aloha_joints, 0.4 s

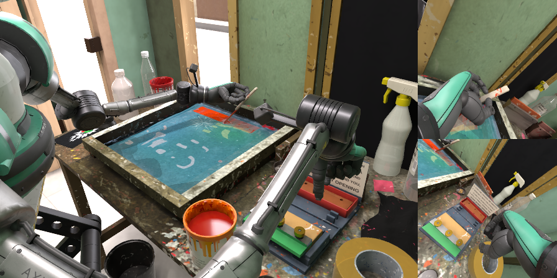R joints 59 38 -38 91 62 -75 -6, 599 -164 196, -1 1 -100, 78 62 0, 18, tips 15 23 124, 15 70 126, 6 43 74, -10 40 66, -22 39 59. L joints 29 34 -1 64 112 -32 -4, 674 372 143, 55 -80 -23, -83 -55 -9, 4, tips 19 -33 107, 18 -60 108, 7 -45 62, -10 -43 56, -22 -42 51. Torso joints 223. Base. Camera 277 -567 597, 22 83 -51, 95 -30 -7
[0.503, 0.595, -0.023, 1.118, 1.950, -0.553, -0.078, 0.04, 0.019, -0.033, 0.107, 0.018, -0.060, 0.108, 0.007, -0.045, 0.062, -0.010, -0.043, 0.056, -0.022, -0.042, 0.051, 1.023, 0.668, -0.660, 1.596, 1.081, -1.312, -0.096, 0.19, 0.015, 0.023, 0.124, 0.015, 0.070, 0.126, 0.006, 0.043, 0.074, -0.010, 0.040, 0.066, -0.022, 0.039, 0.059, 0.223, 0.000, 0.000, 0.000]

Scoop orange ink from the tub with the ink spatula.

[0.496, 0.599, -0.011, 1.115, 1.958, -0.566, -0.086, 0.00, 0.018, -0.046, 0.100, 0.020, -0.048, 0.101, 0.007, -0.044, 0.063, -0.010, -0.043, 0.056, -0.022, -0.042, 0.051, 1.023, 0.668, -0.660, 1.596, 1.081, -1.312, -0.096, 0.19, 0.015, 0.023, 0.124, 0.015, 0.070, 0.126, 0.006, 0.043, 0.074, -0.010, 0.040, 0.066, -0.021, 0.039, 0.059, 0.223, 0.000, 0.000, 0.000]
